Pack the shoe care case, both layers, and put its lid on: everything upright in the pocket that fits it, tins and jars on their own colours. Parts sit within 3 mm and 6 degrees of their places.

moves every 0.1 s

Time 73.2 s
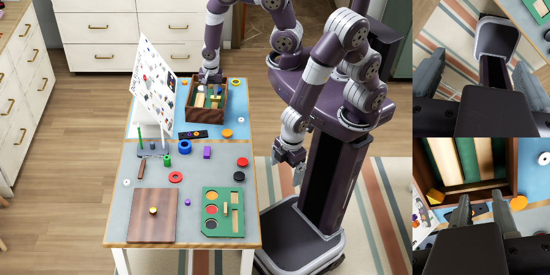C545 R501808623500600501599500490030e518684619 L559771483500600500446500584094e586652501

R507499442
R506499442499499500500
R505499441
R505499441499499500500
R504499442
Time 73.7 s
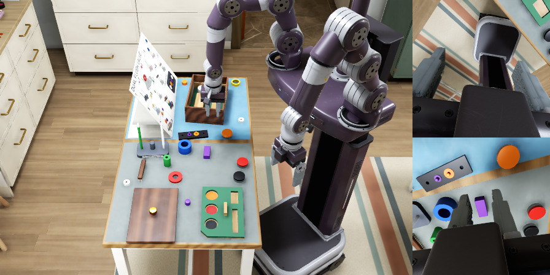C545 R503808593500600501600500491030e518683597 L559771483500600500446500584094e586652501

R503499441499499500500
R502499441498499500500
R503500441498499500500
R502500441
R503499441499499500500
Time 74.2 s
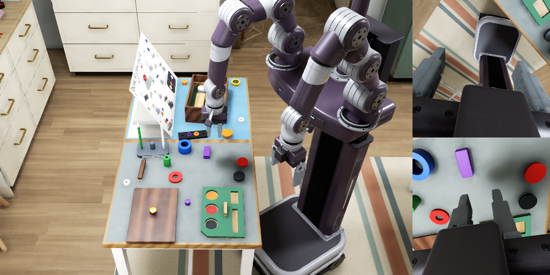C545 R504808562500600500600500493030e521684575 L559771483500600500446500584094e587652501

R503499441499498500500
R504499441
R505500442
R506500441499499499500
R507501441
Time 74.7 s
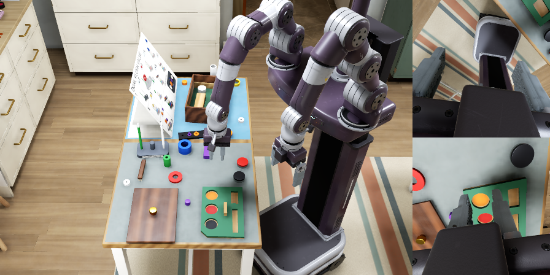C545 R506808532500600500600500495030e528689557 L559771483500600500446500584094e587652501

R508503442
R510507443498499500500
R512513445
R513519448499499500500
R512525457
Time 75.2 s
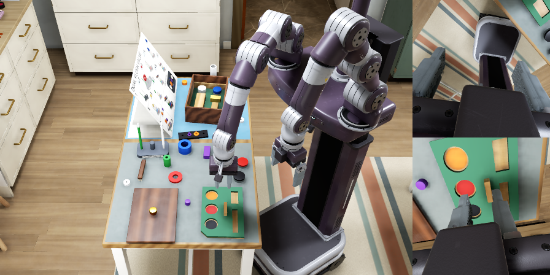C545 R512814503501600500600499496030e533701542 L560771483500600500446500584094e587652501

R509531469499499500500
R506530482
R503524493
R501516499
R500509501
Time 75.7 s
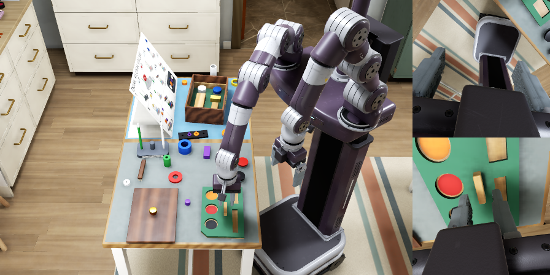C545 R514826496501600500600499497030e535717537 L560771483500600500446500584094e587652501

R500504500
hold
R500500501
hold
hold
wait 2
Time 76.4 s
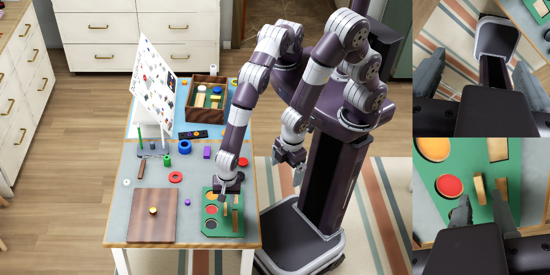C545 R514827496501600499600499497030e535718537 L560771483500600500446500584094e587652501

R500499503
hold
hold
R500500501
R500505501
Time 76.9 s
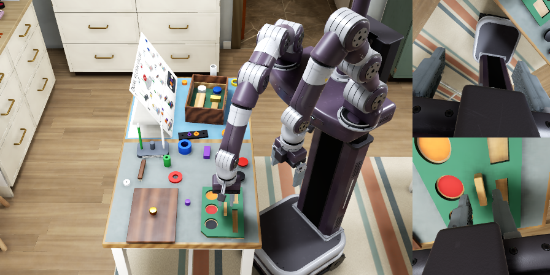C545 R514828497501600499600499497030e535718537 L560771483500600500446500584094e587652501

R500512501
R500516501
R501518501
R501514501
R501510501
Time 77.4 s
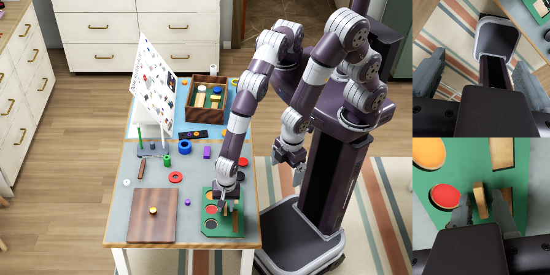C545 R514835497501600500600499497030e535725537 L559771483500600500446500584094e587652501

R500505501
R500503501
hold
R501500502
R501499502500500500470
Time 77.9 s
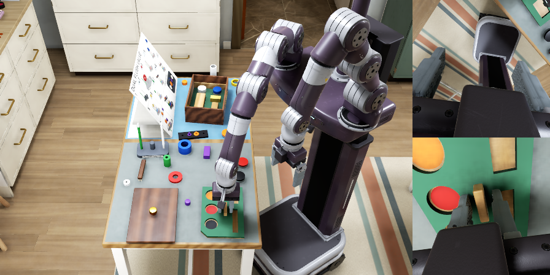C545 R514837497501600499600499497026e535727537 L559771483500600500446500584094e587652501

hold
hold
R500499501
R500497501
R500489501
R500477502
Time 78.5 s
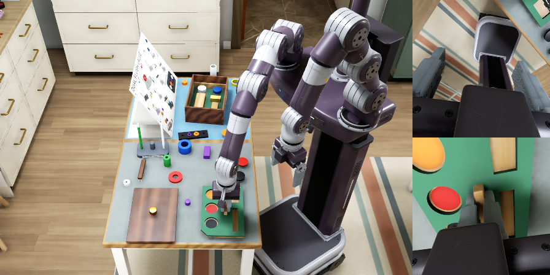C545 R514834497501600499600499497011e535726537 L559771483500600500446500584094e587652501

R500461505
R500451510
R498447519
R497450529501501499500
R497457540
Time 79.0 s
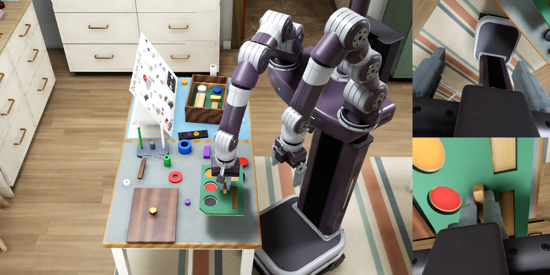C545 R513811506501600499600499496011e534701542 L560771483500600500446500584094e587652501

R496466548501501500500
R496476555501501500500
R496484558
R496491560501501500500
R495495560501502500500
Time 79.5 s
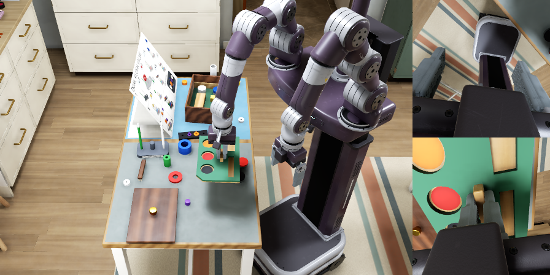C545 R510802534501600499600499495011e531684557 L559771483500600500446500584094e587652501

R495498560
R495498560501501500500
R496499561
R496499560501501500500
R496499560501501500500
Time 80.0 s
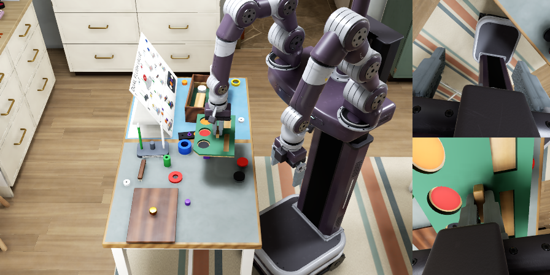C545 R507802565501600499600499493011e525679574 L559771483500600500446500584094e587652501

R496499560501501501500
R496500560501501501500
R497500560501501500500
R496499560501501500500
R496499560501502500500
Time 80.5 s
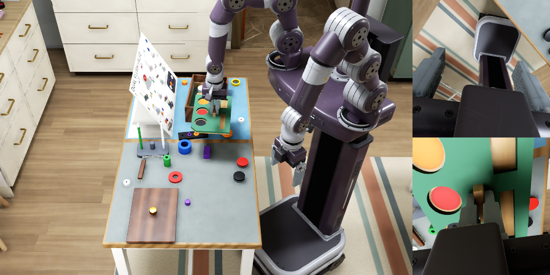C545 R504802596500600499600499491011e521677596 L559771483500600500446500584094e587652501

R496500559
R496500559
R496501560502501500500
R495502560
R495504559
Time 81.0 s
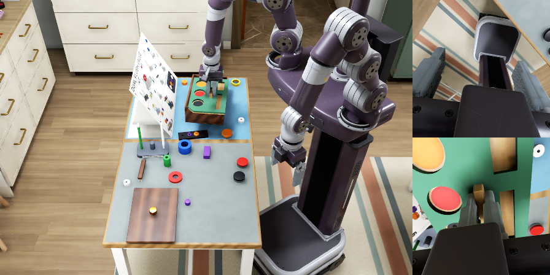C545 R502803626501600500599499489011e520679618 L559771483500600500446500584094e587652501

R496506558501501500500
R496510551
R498514542501501500500
R499515527
R500515514
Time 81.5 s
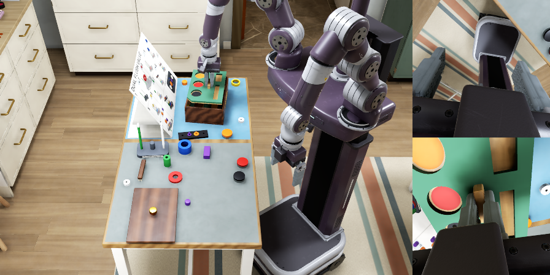C545 R500810647501600500599499488011e520687634 L559771483500600500446500584094e587652501

R500511505
R501506501
hold
hold
hold
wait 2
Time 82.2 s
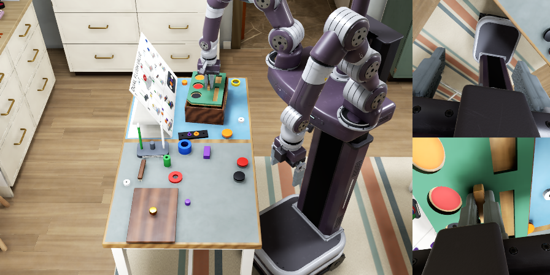C545 R500812648501600500599499488011e519690636 L559771483500600500446500584094e587652501

R502499498
hold
hold
hold
R502499500500500501500
R502500501501501502500
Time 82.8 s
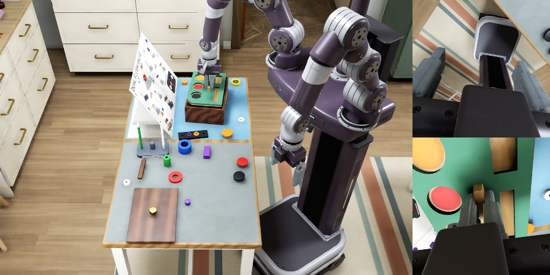C545 R500813648501600500599499488011e519690635 L559771483500600500446500584094e587652501

R502502501502501503500
R502502501502500503500
R502502500501500502500
R502502500
R502502499
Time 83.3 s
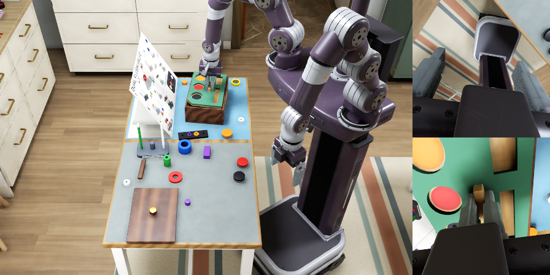C545 R500814648497600502599503487011e519691636 L559771483500600500446500584094e587652501

R503500497
R503500496
R503501497
R502502499
R502504500
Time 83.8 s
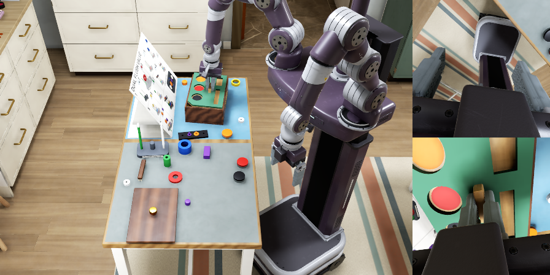C545 R501816648497600502599503487011e519692636 L559771483500600500446500584094e586652501

R501504500499500500500
R501504500499500499500
R501504500
R501504500
R501504500
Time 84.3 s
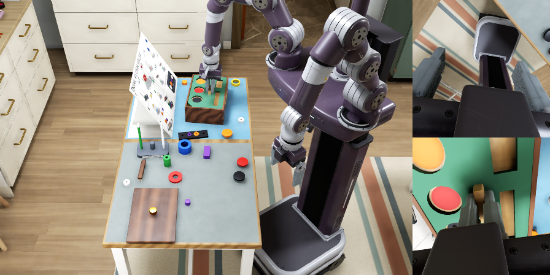C545 R501819648498600501599502487011e517695637 L559771483500600500446500584094e587652501

R501503500
R501503500
R501504500499500500500
R502504499
R501504499
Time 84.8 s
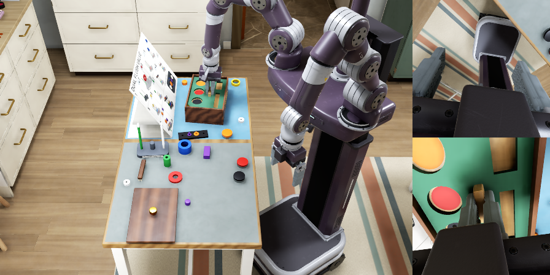C545 R501821648499600500599501487011e517697638 L559771483500600500446500584094e587652501

R501504500
R501504500500500499500
R502503500
R502503499
R501504499
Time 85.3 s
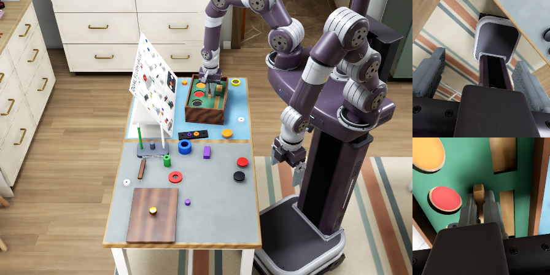C545 R501824648500600500599500487011e516700638 L559771483500600500446500584094e587652501

R501504499
R501503500
hold
hold
hold
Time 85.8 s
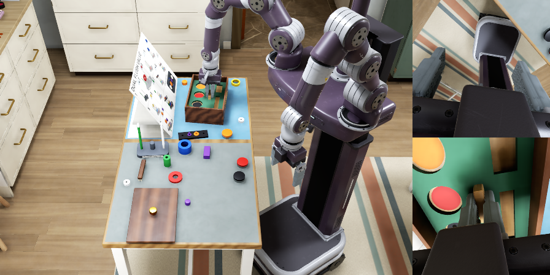C545 R500825648500600500599500487011e515701638 L559771483500600500446500584094e586652501

R501499500
hold
hold
hold
hold
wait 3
